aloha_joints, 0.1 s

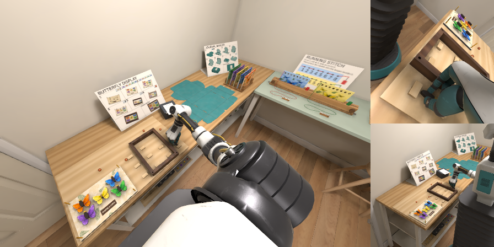R joints 20 28 72 63 -100 -97, 411 -343 25, 0 0 -100, -6 100 0, 0, tips 15 36 124, 16 58 126, 6 44 66, -10 40 58, -21 40 53. Torso joints 439. Base. Head -46 49. Camera 46 -61 739, 46 -47 -75, -72 -70 0
[0.351, 0.488, 1.250, 1.096, -1.749, -1.700, 0.00, 0.015, 0.036, 0.124, 0.016, 0.058, 0.126, 0.006, 0.044, 0.066, -0.010, 0.040, 0.058, -0.021, 0.040, 0.053, 0.439, 0.000, 0.000, 0.000, -0.800, 0.849]

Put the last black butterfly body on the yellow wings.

[0.343, 0.503, 1.295, 1.117, -1.766, -1.667, 0.00, 0.016, 0.044, 0.122, 0.018, 0.048, 0.123, 0.006, 0.044, 0.063, -0.010, 0.041, 0.057, -0.021, 0.040, 0.052, 0.439, 0.000, 0.000, 0.000, -0.799, 0.849]
